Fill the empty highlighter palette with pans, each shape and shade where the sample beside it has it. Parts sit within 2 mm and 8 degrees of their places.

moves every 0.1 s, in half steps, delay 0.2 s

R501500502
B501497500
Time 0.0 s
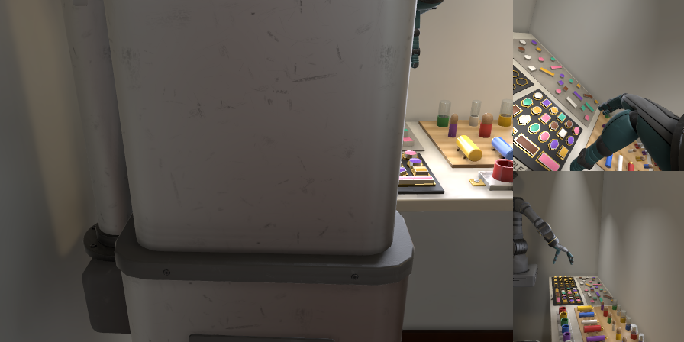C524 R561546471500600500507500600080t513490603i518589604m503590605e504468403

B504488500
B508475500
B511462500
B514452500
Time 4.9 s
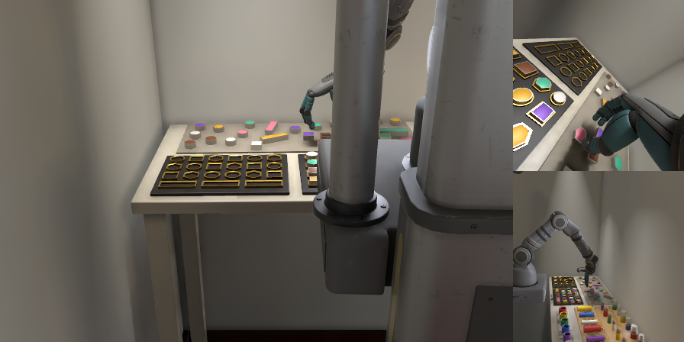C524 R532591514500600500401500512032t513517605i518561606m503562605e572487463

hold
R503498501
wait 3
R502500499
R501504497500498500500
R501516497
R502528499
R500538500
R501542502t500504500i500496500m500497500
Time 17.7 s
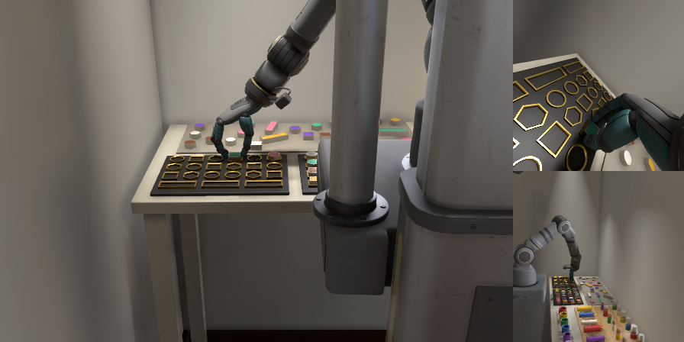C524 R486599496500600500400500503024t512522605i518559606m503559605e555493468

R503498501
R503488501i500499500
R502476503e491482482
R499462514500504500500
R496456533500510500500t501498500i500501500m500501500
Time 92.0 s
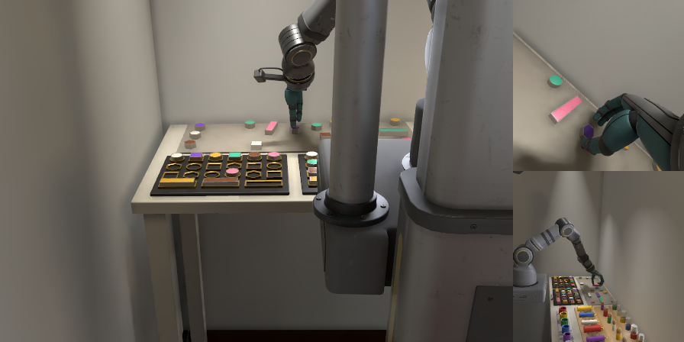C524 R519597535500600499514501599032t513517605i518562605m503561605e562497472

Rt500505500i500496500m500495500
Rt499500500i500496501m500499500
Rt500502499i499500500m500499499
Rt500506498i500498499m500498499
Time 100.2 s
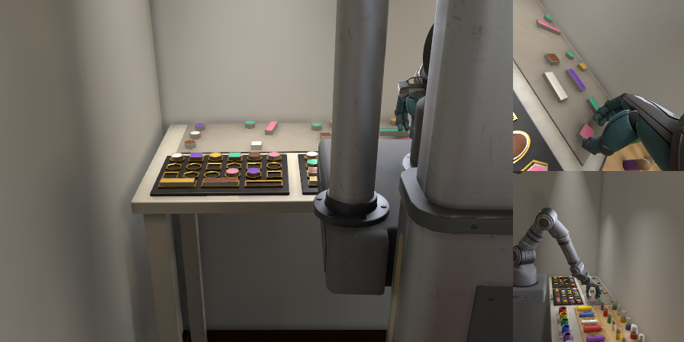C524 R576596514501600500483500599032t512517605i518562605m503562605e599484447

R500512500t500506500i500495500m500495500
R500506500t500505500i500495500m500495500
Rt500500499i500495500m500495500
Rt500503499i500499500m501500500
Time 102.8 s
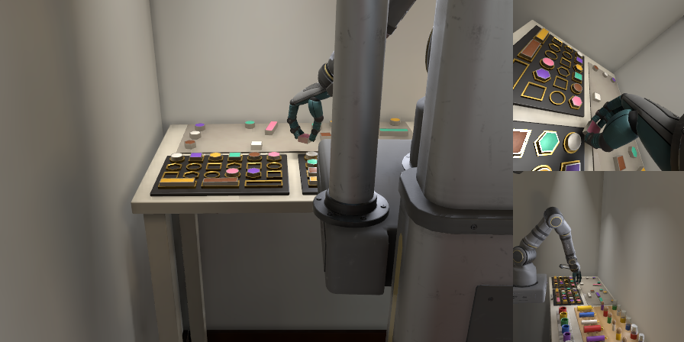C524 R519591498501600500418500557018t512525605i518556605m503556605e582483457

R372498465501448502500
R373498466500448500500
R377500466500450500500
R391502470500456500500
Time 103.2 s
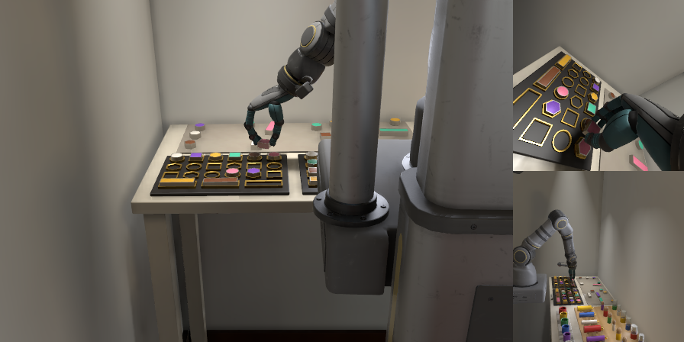C524 R499591492500600500405500533018t512525605i518556605m503556605e572486463

R410506474501464502500
R440510482501476502500
R466514490499486503500
R486516497
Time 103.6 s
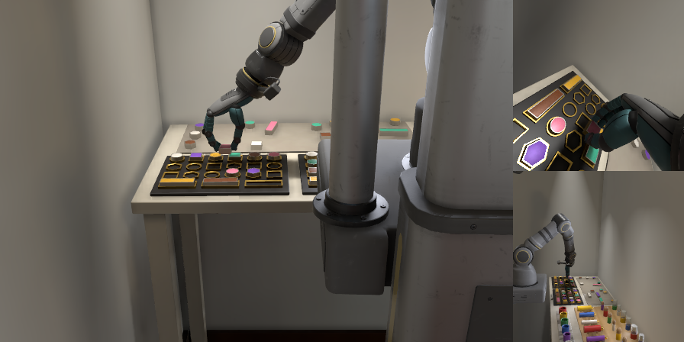C524 R481592487501600500400501508018t512525605i518556605m503556605e561491467

R495514499
R500510500
hold
hold
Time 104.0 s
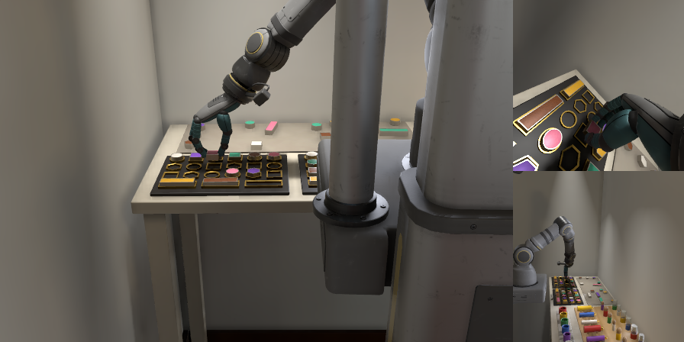C524 R476594486500600500400500502018t512525605i518556605m503556605e558495470

hold
hold
R503506501
R503510501
R503516501
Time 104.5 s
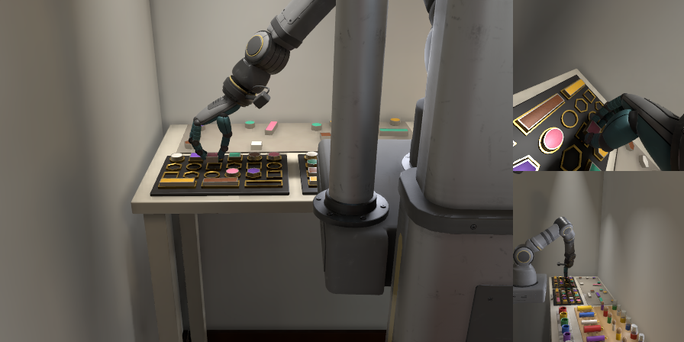C524 R476595486499600500400500502018t512525605i518556605m503556605e558495470

R501516502t501508498i500495499m500497499
R503514501t500503500i500498500m500499500
R503510501t500499500i500501500m500501500
Rt500499500i500501500m500502500
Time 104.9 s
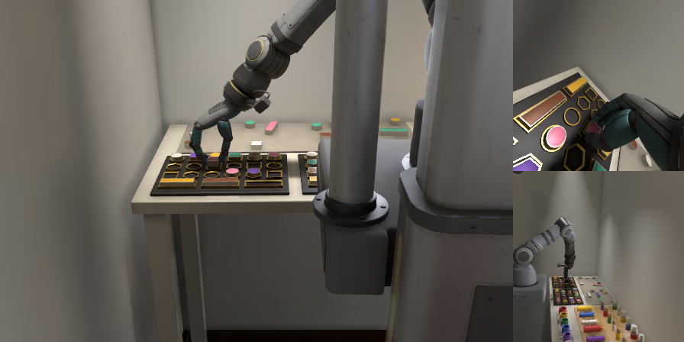C524 R476598486500600500400500502019t513525605i518556605m503556605e557497471

Rt500498500i500502500m500502500
R500500500t500498500i500503500m500503500
Rt500498500
Rt500497500i500501500m500501500
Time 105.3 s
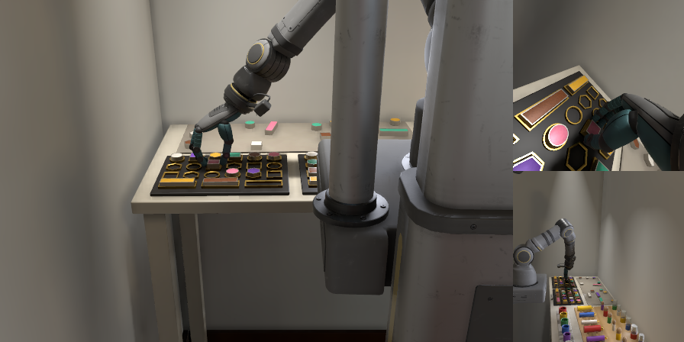C524 R477599486500600500400500502023t512523605i518558606m503558605e557498472

hold
R503496501
R503488501
R502476503
R505464513
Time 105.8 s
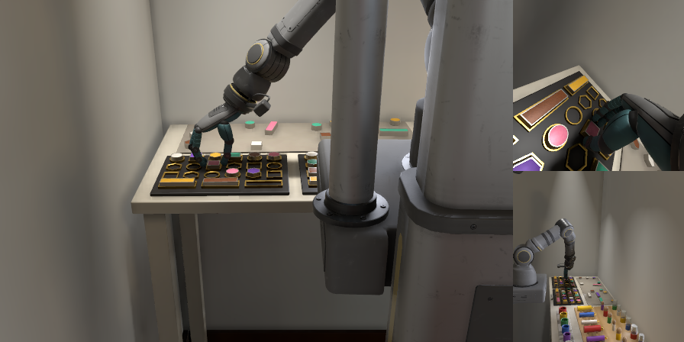C524 R477599486500600500400500502027t512520605i518559606m503560605e557498472

R509456527500504500500t501498500i500501500m500501500
R518462557500508500500t501497500i500502500m500502500e513484490
R525472585500512500500e512498500
R531484607500514500500e513514511
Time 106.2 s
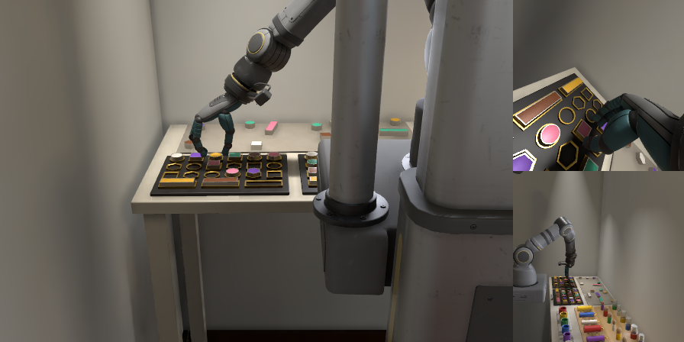C524 R477593488500600500400500503028t513519605i518560606m503560606e559495470

R536492618500514500500e514526520
R538496622500516500500e513534525
R537498625502516499500
R538500626502516499500
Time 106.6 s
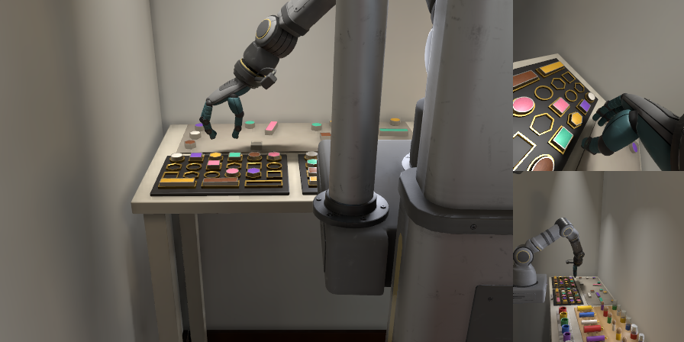C524 R482591505500600500400500510032t513517605i518561606m503562606e561496471

R538500626502516499500
R539500624500516500500
R538500622500516500500
R534502612500514500500
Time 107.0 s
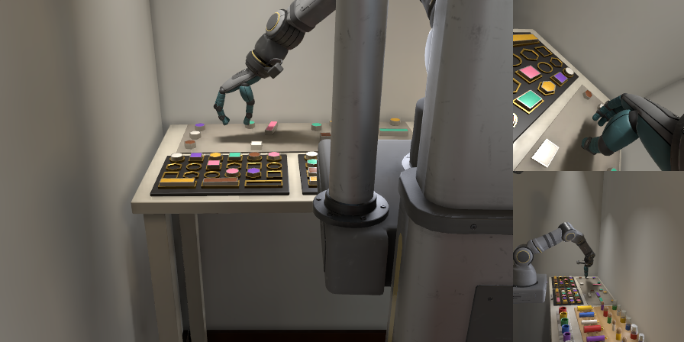C524 R487591524500600500402500518032t513517605i518561606m503562606e561502475

R530504596502512499500
R522506568502510499500
R516506542
R507506519
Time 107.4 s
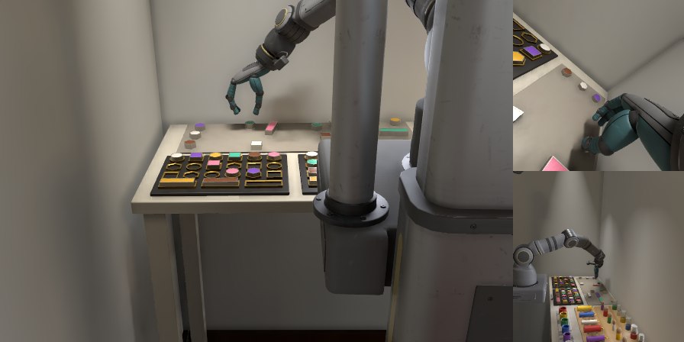C524 R492591542500600499403500526032t513517605i518561606m503562606e560512479

R502504508
hold
hold
hold
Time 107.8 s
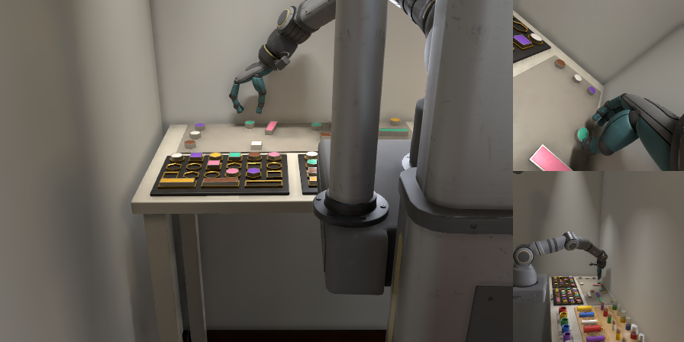C524 R493592545501600500404501528032t513517605i518561606m503562606e558515480

R502512499
R502524499
R502536499
R502538499t500505500i500496500m500497500
R502532499t500507500i500494500m500494500
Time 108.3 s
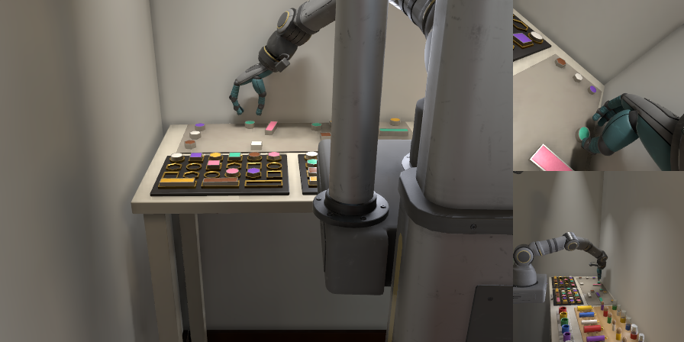C524 R493594545501600500404501528032t513517605i518561606m503562606e558517481

R502522499
R500512500t500506500i500494500m500494500
Rt500505500i500494500m500494500
Rt500500499i500499500m500494500
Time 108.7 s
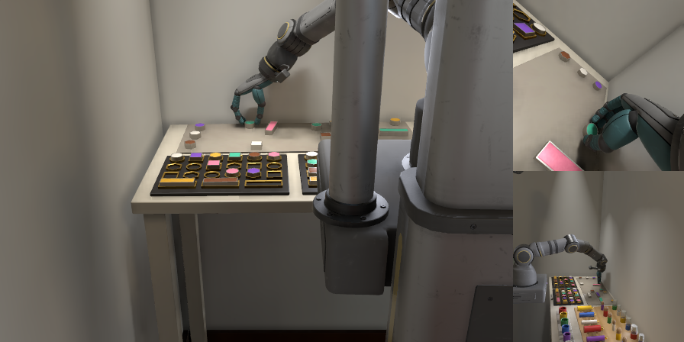C524 R493599545501600500404501528022t513522605i518557606m503557606e558520481

Rt500503499i500497499m500499499
Rt500508498i499495499m500499499
Rt501513497i499493498m501498498
R503498501t500510497i499495498
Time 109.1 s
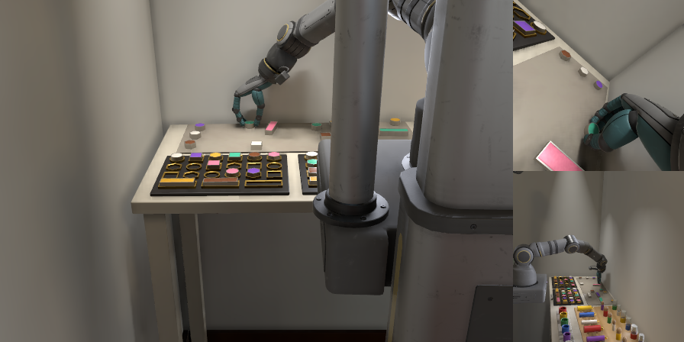C524 R493600545501600500404501528018t513523605i518554606m503554606e558520482

R503488501i500494498
R501474497m500497499
R498456485500502500500t501509498
R493448465500504500500
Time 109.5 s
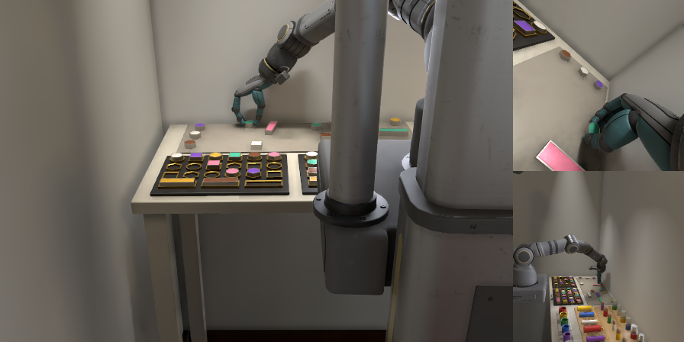C524 R493600546501600500404501528017t513524604i518554605m504554605e558520482

R483454433501508502500t501510498
R474468399501512502500i499493498
R468482372500514500500t501511497i499492498m500496499
R466492357498516501500t501512497
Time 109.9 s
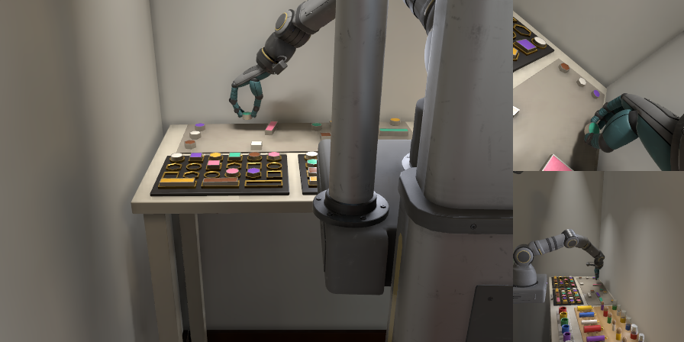C524 R491593539500600500405500530017t513524604i518554605m503554605e559512479

R466496353498516501500
R466500350498516501500
R466500350499516498500
R465500348499516498500
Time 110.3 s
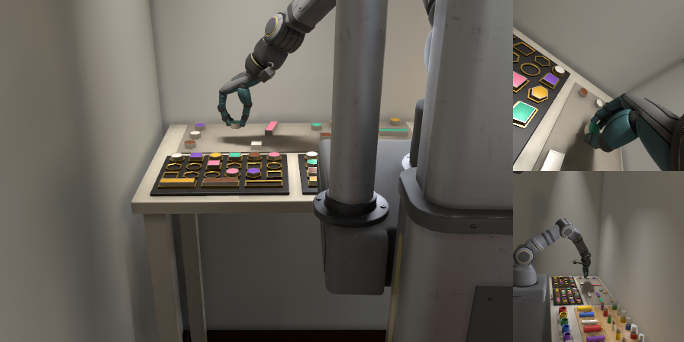C524 R485591518500600501408500538017t513525605i518554606m503554606e559497472

R465500351500516500500
R467500354498516501500
R471502373498514501500
R477504395500512500500
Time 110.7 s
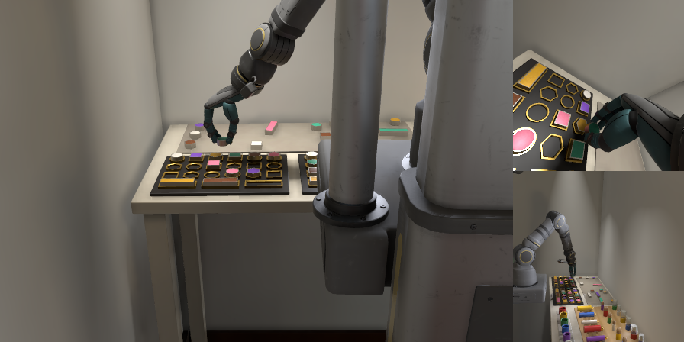C524 R480591494500600500411500546016t513525605i518554606m503554606e551487460

R485508428
R492512458
R498516480
R500516493
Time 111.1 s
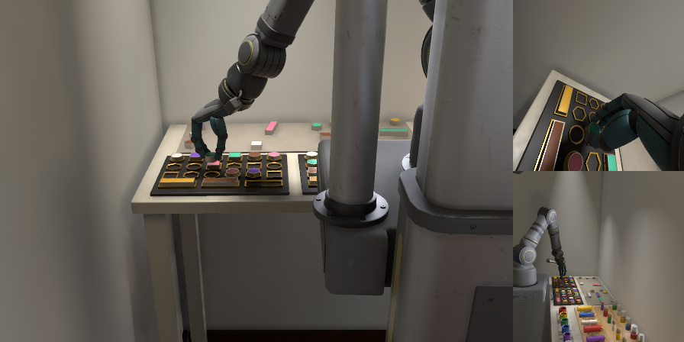C524 R476592478500600500414500552016t513525605i518554606m503554606e542482449

R502512499
hold
R501502502
hold
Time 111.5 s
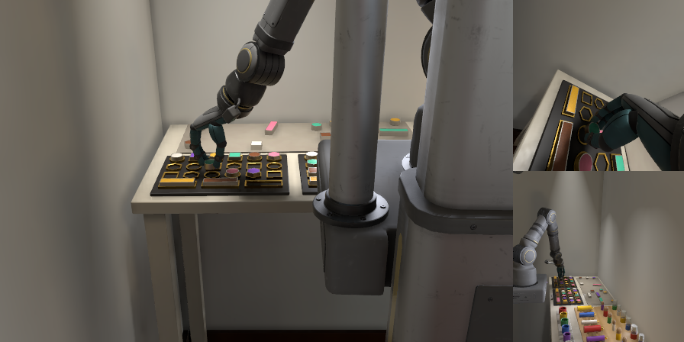C524 R476595476500600500415500552016t513525605i518554606m503554606e540483448

hold
R503504501
R504510500
R504516500
R504518500t501508498i500494498m500497499
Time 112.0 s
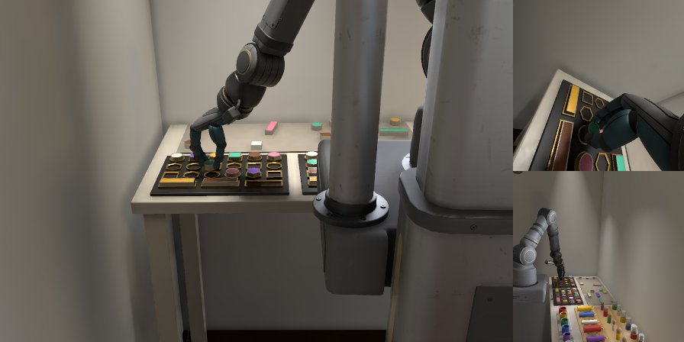C524 R476595476500600500415500552016t513525605i518554606m503554606e540483449

R503516501t500503499i500498499m500499499
Rt500499500i500501500m500501500
R501506502t500499500m500502500
Rt500498500i500502500m500502500
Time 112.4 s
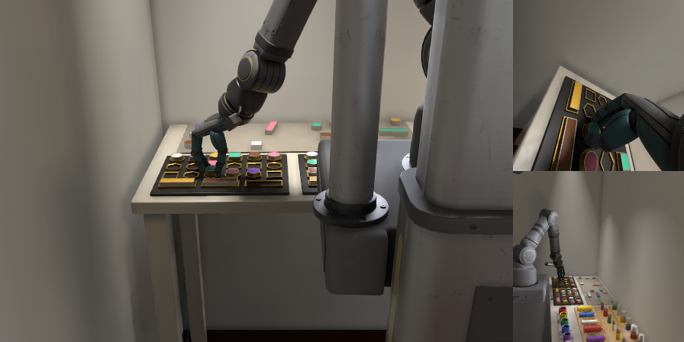C524 R476598476500600500415500552018t513524605i518554606m503554605e539484451

Rt500498500i500503500m500503500
Rt500496500i500505500m500504500
Rt500497500i500504500
Ri500502500
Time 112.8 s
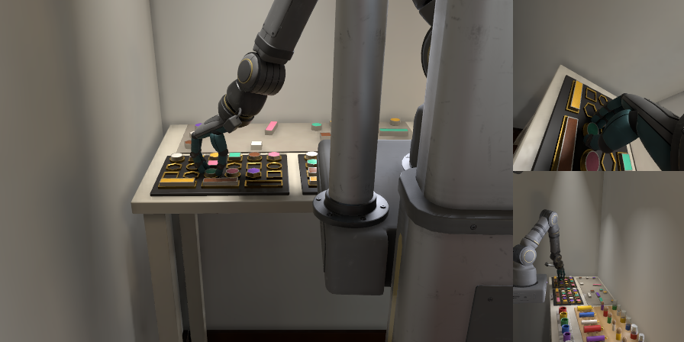C524 R476599476500600500415500552023t513522605i518557606m503557605e539485451

R502496499m501500500
R502488499
R501476502
R497464514500502500500
R491456528500506500500t500498500i500502500m500502500
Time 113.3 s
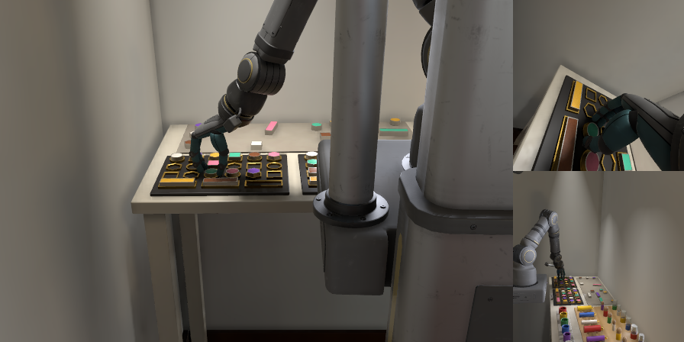C524 R476598476500600500415500552028t513519605i518560606m503559606e539485451

R481462558500510500500m500503500
R471472585498514501500t500498500
R464484608498516501500
R460492620500518500500
